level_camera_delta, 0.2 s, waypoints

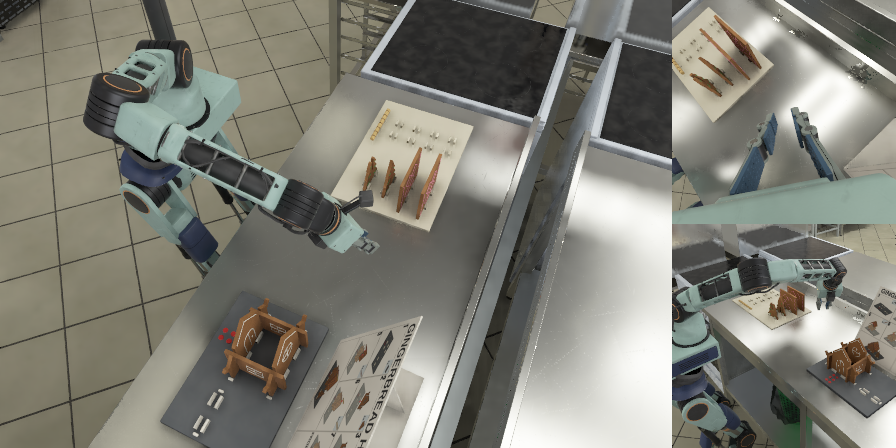R 60 932 612, 44 85 30, 57 0 -82, 28. Base. Camera 1092, 0 82 57, 100 0 0

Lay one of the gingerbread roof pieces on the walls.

R534506533501484500500 B500500500
